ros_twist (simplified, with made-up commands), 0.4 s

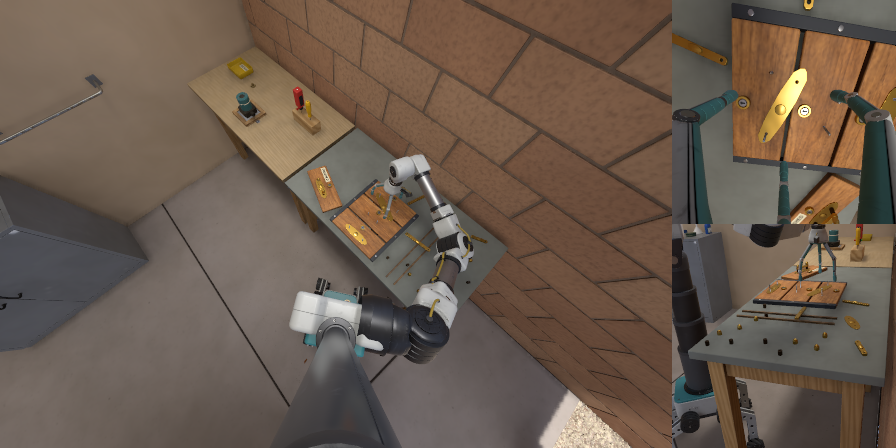R 596 -134 85, 0 0 -100, -55 84 0, 155, tips 0 -84 200, 73 42 200, -73 42 200. Base. Camera 34 4 1124, 35 8 -93, 21 -98 0

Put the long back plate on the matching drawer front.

twist: {linear: {x: 0.000, y: 0.000, z: 0.000}, angular: {x: 0.00, y: 0.00, z: 0.00}}
gripper: {position: 0.123}
thumb: {thumb_x: 0.000, thumb_y: 0.041, thumb_z: 0.000}
index: {index_x: -0.032, index_y: -0.017, index_z: 0.000}
middle: {middle_x: 0.032, middle_y: -0.017, middle_z: 0.000}
cmd_vel: {linear: {x: 0.000, y: 0.000}, angular: {z: 0.000}}
